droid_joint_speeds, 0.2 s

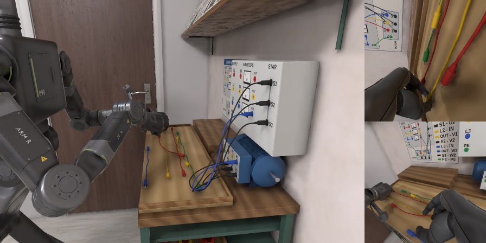R joints 35 17 -56 113 33 -58 71, 380 128 138, -19 72 -67, 97 26 0, 14, tips 15 27 124, 15 68 125, 7 43 73, -10 40 66, -21 39 60. L joints -1 32 -2 108 -13 -67 2, 437 465 25, 6 67 -74, -100 1 -7, 0, tips 13 -36 124, 16 -58 126, 6 -44 69, -10 -40 61, -21 -40 55. Torso joints 368. Base. Camera 415 -754 418, 11 96 -28, 99 -11 -1

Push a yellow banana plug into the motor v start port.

[0.00, 0.00, 0.00, 0.01, 0.00, 0.00, 0.00, 0.86, 0.000, 0.000, 0.000, 0.000, 0.000, 0.000, 0.000, 0.000, 0.000, 0.000, 0.000, 0.000, 0.000, 0.000, 0.000, 0.05, 0.03, 0.02, 0.19, 0.08, -0.22, -0.09, 1.00, 0.000, 0.000, 0.000, 0.000, 0.000, 0.000, 0.000, -0.001, -0.008, 0.001, 0.000, -0.009, 0.000, 0.000, 0.000, 0.000, 0.000, 0.000, 0.00]
